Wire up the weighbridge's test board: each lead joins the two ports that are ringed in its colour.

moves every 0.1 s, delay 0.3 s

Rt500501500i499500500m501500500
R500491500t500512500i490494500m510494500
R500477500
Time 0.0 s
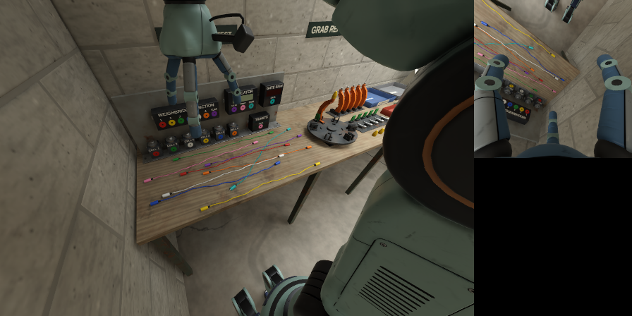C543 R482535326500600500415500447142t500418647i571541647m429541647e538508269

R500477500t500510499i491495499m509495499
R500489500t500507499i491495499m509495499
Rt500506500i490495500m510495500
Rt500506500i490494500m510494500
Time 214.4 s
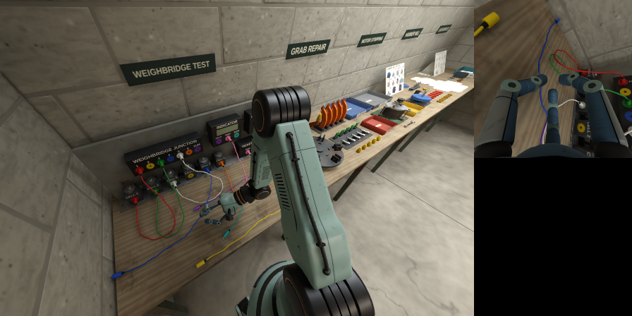C543 R468654324415545471451455575021t500481646i516510647m484509647e523540331

R511516462503487494500
R510519470502490496500
R509519479501492497500
R506516486501495498500
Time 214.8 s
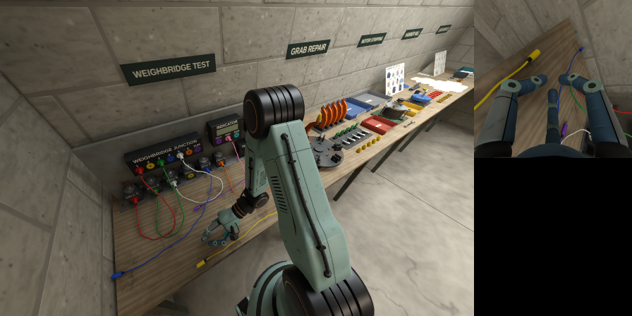C543 R474661302430555454430458557021t500481646i516510647m484509647e517539328

R503509493
hold
hold
hold
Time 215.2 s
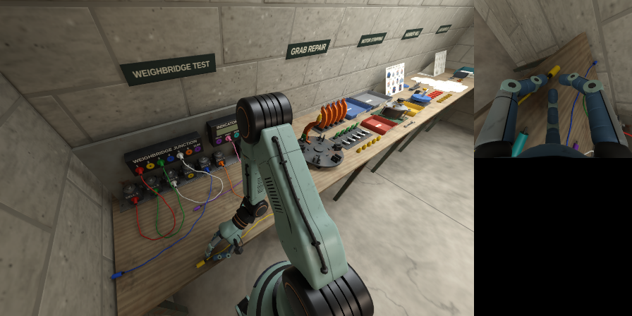C543 R476667296435557450424459551021t500481646i516510647m484509647e514543331

R496502497
R491504494500501500500
R488506492
R488507493500502500500
R490509494
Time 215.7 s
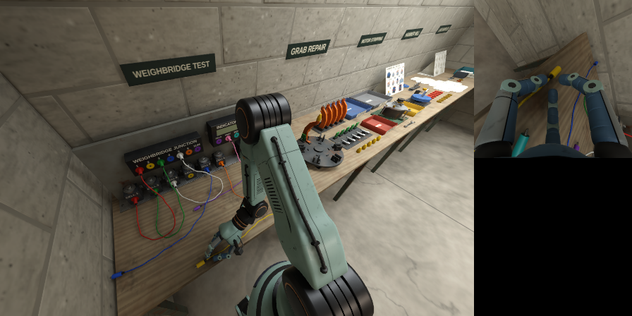C543 R475668295435557450424459551021t500481646i516510647m484509647e512545331

R494510495
R496510497
R498508499
R499506501500501500500m499500500
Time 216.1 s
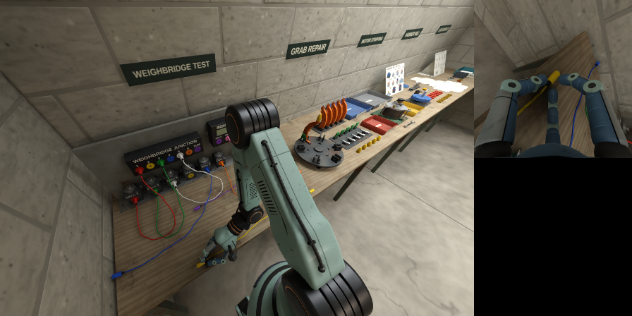C543 R471671292434558451425459552021t500481646i516510647m484509647e507549332

Rt500497502m498499500
Rt500495503m497498500
Rm496498501
Rt500499503i496497500m501496501
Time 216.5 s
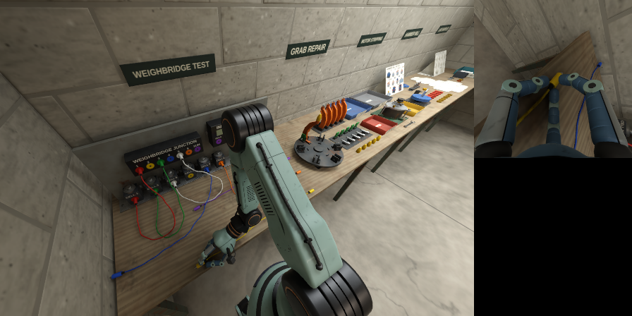C543 R470673291434557451426459553018t500485644i516510647m487511646e505551333

Rt500500502
Rt500501502i496497500m502496501
Rt500502502i495497500m503496501
Ri495498500m503496500
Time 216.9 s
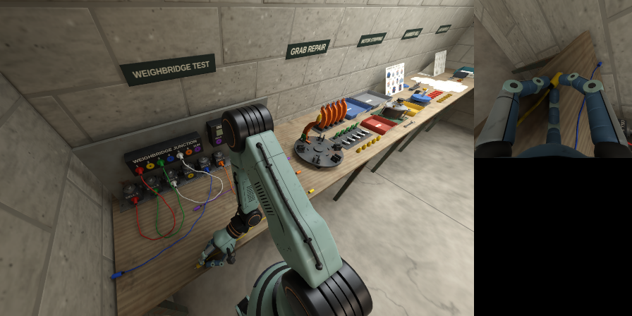C543 R470673291434557451426459553015t500487645i515509647m488510646e505551333

Rt500496502i495497500m498498500
Rt500499501i498499499m501496499
Rt500502499i495497497m505494497
R499502500500500500500
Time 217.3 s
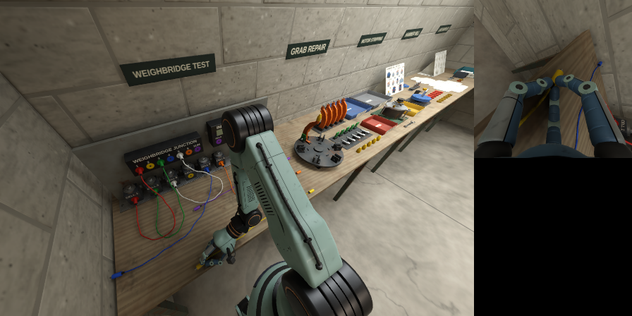C543 R470673291434557452426459553007t500491646i511506647m491509647e505551333

R499502500498500503500
R500502501495500507500
R501501501493500509500
R501500501493500509500
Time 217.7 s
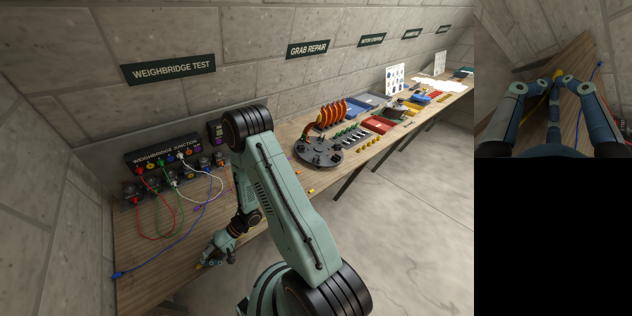C543 R470673291434557451426459553005t500491645i510506647m491508647e506551333

R501498500496500506500
R500495500
R500490500
R500485500
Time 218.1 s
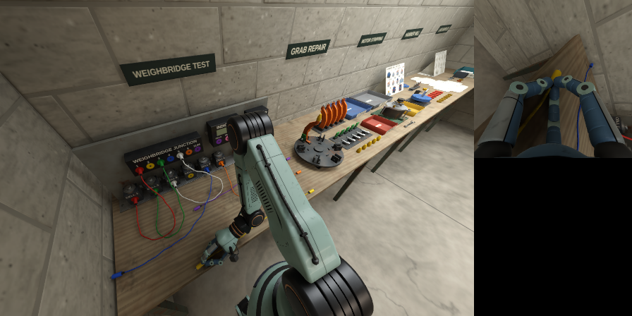C543 R470673291428544447431456557004t500491646i508504646m491508647e508559339

R500480500
R500478500
R500486500
hold
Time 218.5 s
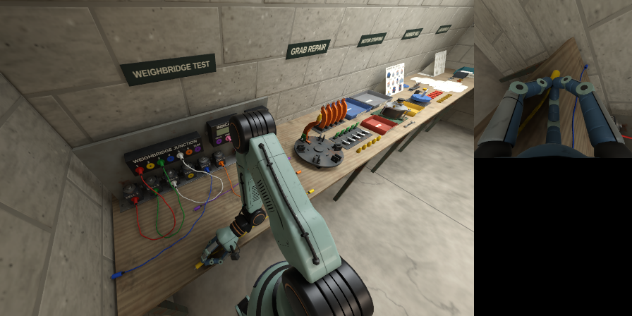C543 R470668292427543447432455557003t500490646i507504645m491507647e510554336

hold
R500500500
R500499501
R499497508500503500500
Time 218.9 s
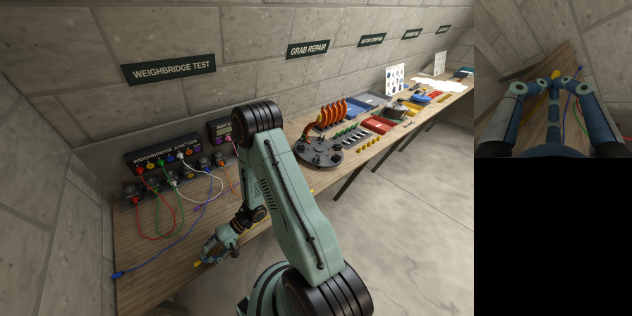C543 R470663292427543447432455558003t500490646i507504645m491507647e511550334

R497495517500506500500
R495493524500509500500
R495492529500512500500
R494491534500514501500
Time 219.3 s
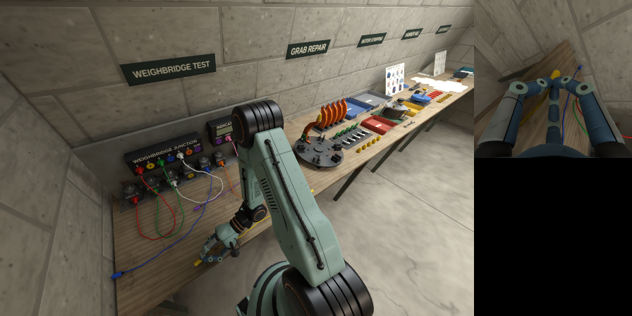C543 R470662293426543448433455559003t500490646i507504645m491507647e512549334

R493490537500516501500
R494492539500518500500
R495494538500518500500
R496497535500519500500
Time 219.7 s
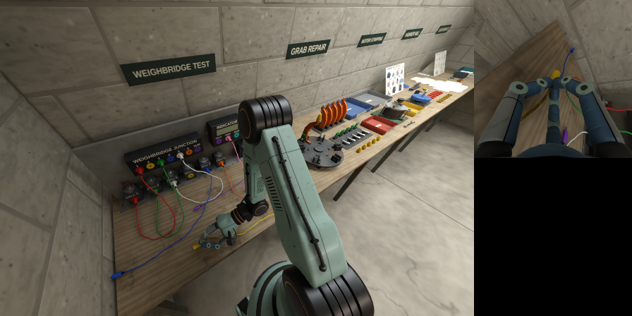C543 R468659306418542461443455569003t500490646i507504645m491507647e516545333

R497499533500519500500
R498500531501519500500
R498501530501519500500
R498501529500519500500
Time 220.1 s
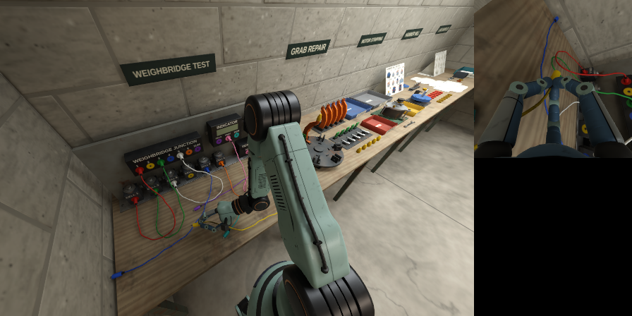C543 R465656324410542487466455583003t500490646i507504645m491507647e519543332

R497502529500520500500
R495503527500519500500
R494504525500519500500
R492504523500519500500
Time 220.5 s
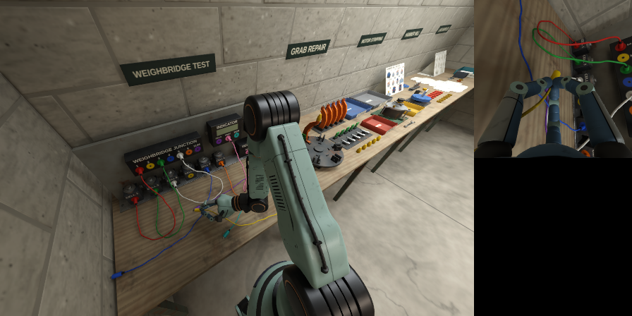C543 R464657338410543512490455589003t500490646i507504645m491507647e517543332

R491505521500519500500
R490506519501519500500
R489506519501520500500
R488506519500520500500
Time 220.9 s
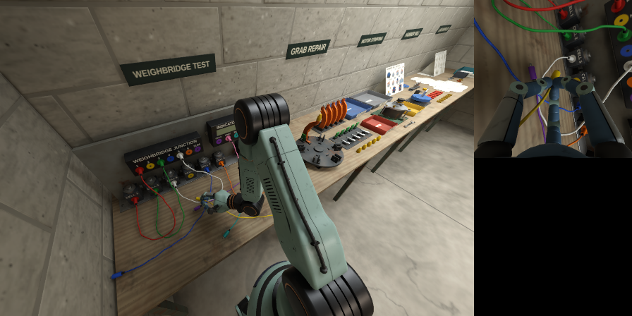C543 R461659350417543536515455588003t500490646i507504645m491507647e509545330

R487506518500519500500
R487506518500519500500
R487505517500518500500
R486504515500517500500
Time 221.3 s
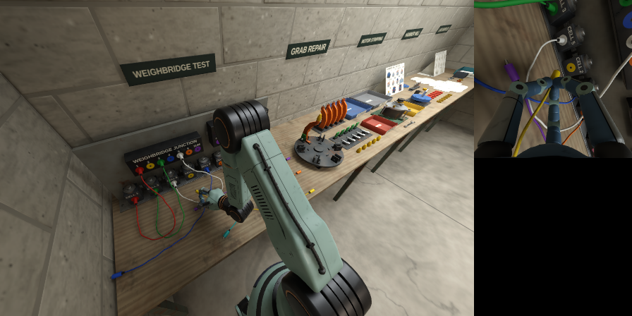C543 R457661358429543556536455581003t500490646i507504645m491507647e501547327

R486505513500515500500
R486506514500512500500
R486506516500508500500
R488506516500504500500
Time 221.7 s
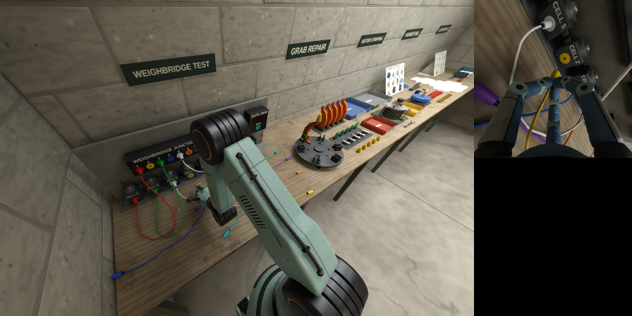C543 R452663367446543572556455569003t500490646i507504645m491507647e490549320

R491506513500502500500
R496503507
R499501502
hold
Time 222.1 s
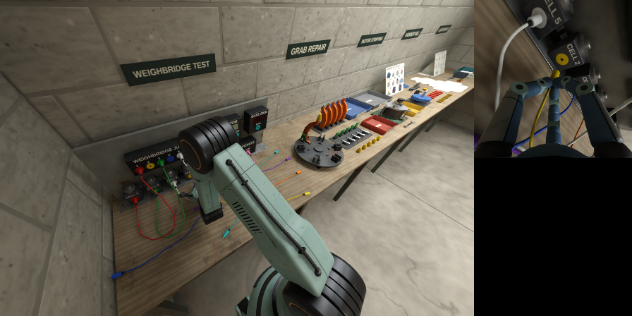C543 R447666374455542579565455561003t500490646i507504645m491507647e484553318

hold
R497500503500501500500
R495500507501501501500
R493501510502501501500
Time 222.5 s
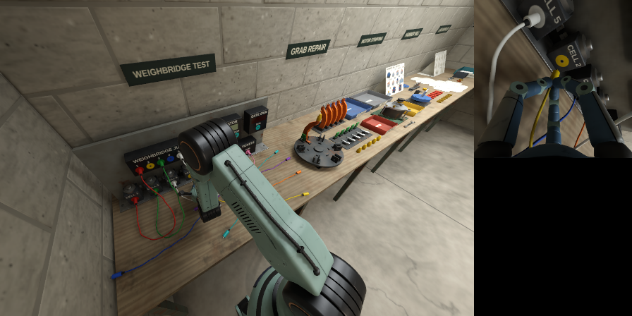C543 R446667375456542579565455561003t500490646i507504645m491507647e484554319

R493500512502501501500
R493500510
R494500509
R495500508
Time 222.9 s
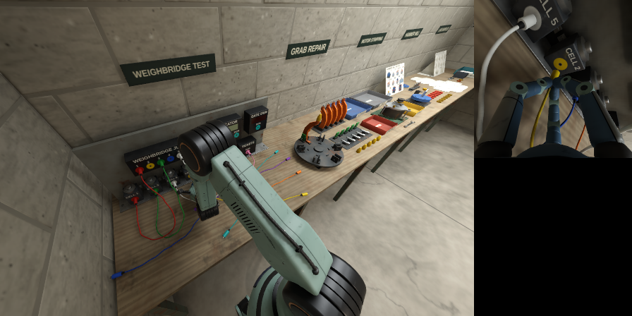C543 R443667379457540581567454559003t500490646i507504645m491507647e483556319

R496500507
hold
hold
hold
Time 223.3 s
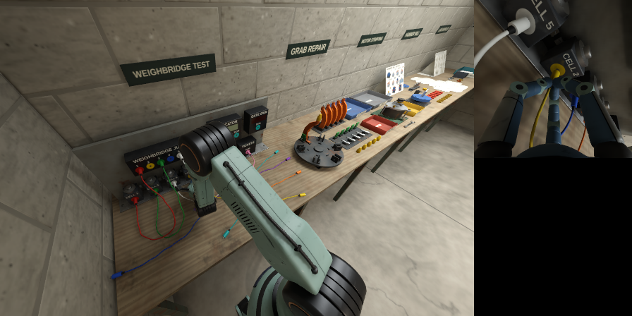C543 R441667383457540581567454558003t500490646i507504645m491507647e483556320

R498500503507499503500t500505497i495498497m508493495
R498501505513497507500t500506497i495497497m509493495
R497503506515495509500i495497497
R497502506514495509500
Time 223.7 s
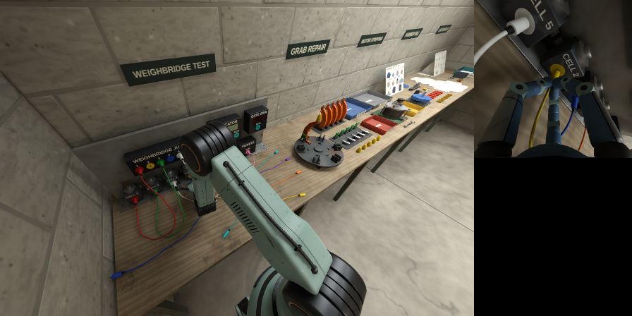C543 R441667383457539581567454558003t500490646i507503645m491507647e483557320

R495501508510497506500
R492499511
R492499511
R490499514
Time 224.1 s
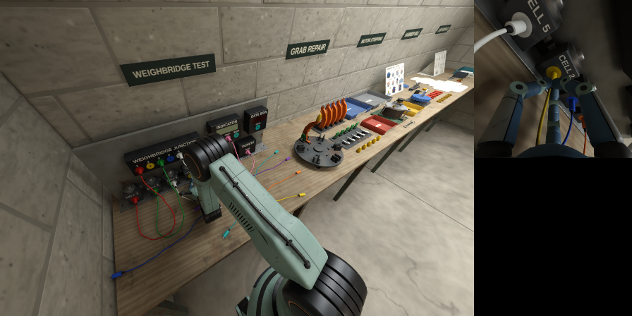C543 R441667384449518584569451553002t500491645i505503644m491507647e481568325

hold
Rt500505498i498499499m509494496
R493500509
R496500505
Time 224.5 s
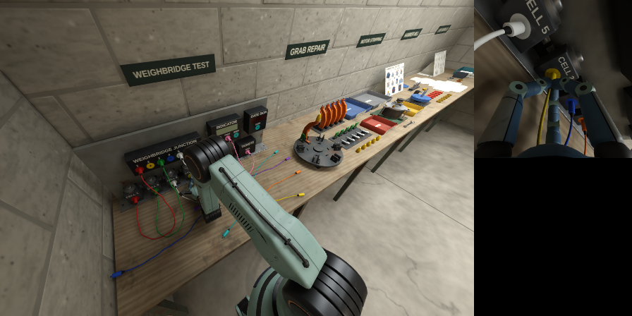C542 R440667386449517584570451552001t500490645i504502643m490507646e480570327

R498500503
R499500500
R500499499
R501500498t500506498i497499499m510493495
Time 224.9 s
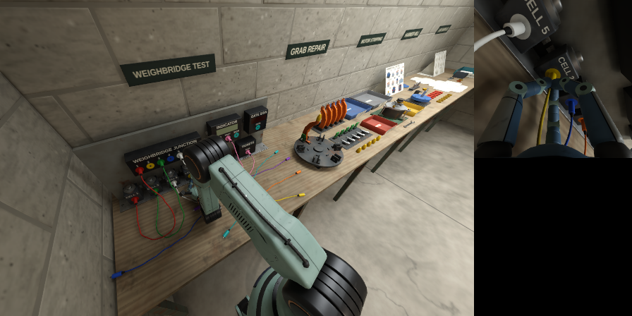C543 R440667385449516584570451552002t500490645i504502643m490507647e481570326

hold
Rt500505498i499500500m508494495
Rt500504498m507494495
hold
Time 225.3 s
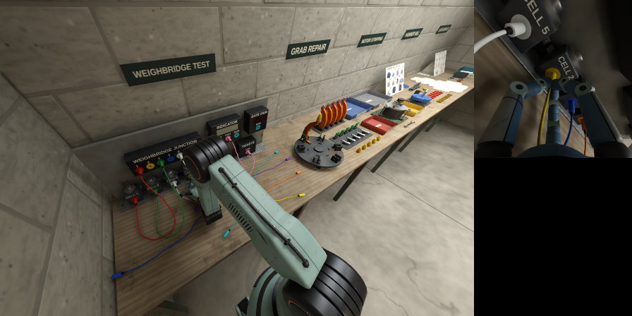C543 R441667384448516584570451552001t500490646i503502643m491507648e481571326

Ri500500501m507494496
Rt500501499i503502501m504496497
Rt500496499i508505502m498499498
Rt500492500i512507502m494501499
Rt500492500i510506502m493502499
Rm494502501
R500499500
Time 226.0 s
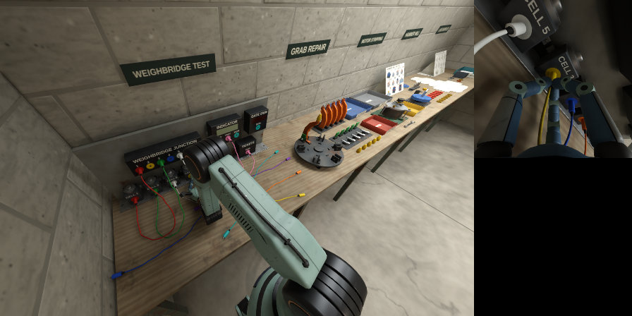C543 R441667384448515584570451552006t500488646i508504645m490507646e481571326

Rm499501500
R501499499
R504497494
R508493488
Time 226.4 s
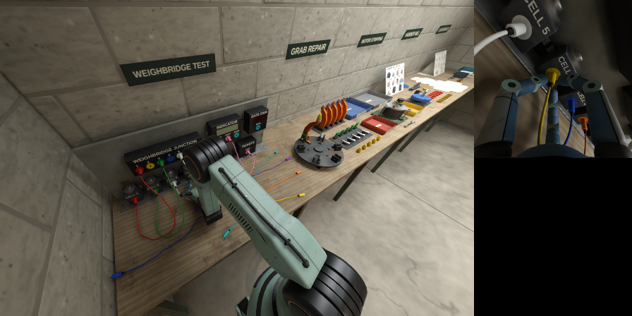C543 R441667383448515584570451552021t500481646i516509646m484509647e481570326

R514492480
R520494473
R526495466
R529496461500499500500
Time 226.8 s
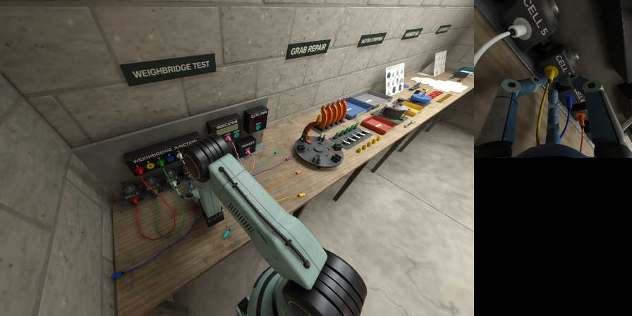C543 R443665380448516584570451552021t500481646i516509646m484510646e481569325

R525494464499493499500
R517493470498487498500
R510492477497484497500
R505492483497482497500
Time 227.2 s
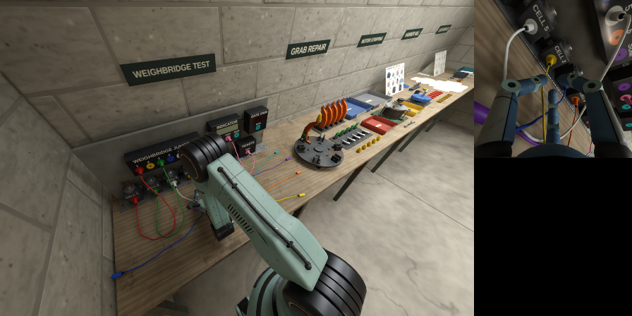C543 R454663365446516583568451554021t500481646i516509646m484510646e480566323

R502491485497480496500
R502492486497480496500
R502492486497480496500
R502492486497480496500
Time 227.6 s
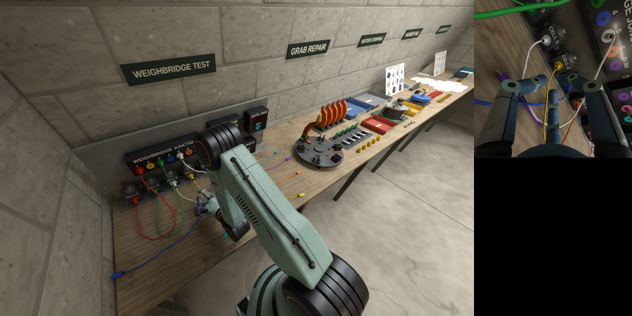C543 R458659355429522567551451570021t500481646i516509646m484510646e489561328

R500490488497480495500
R498489490498480495500
R492487489498480495500
R486486486498481494500
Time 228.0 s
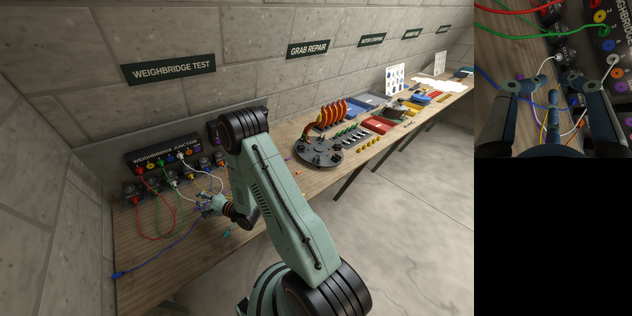C543 R458656348415529544527452584021t500481646i516509646m484510646e503553332

R481487475499481493500
R478491465499481493500
R476493458499482493500
R474495454500483493500
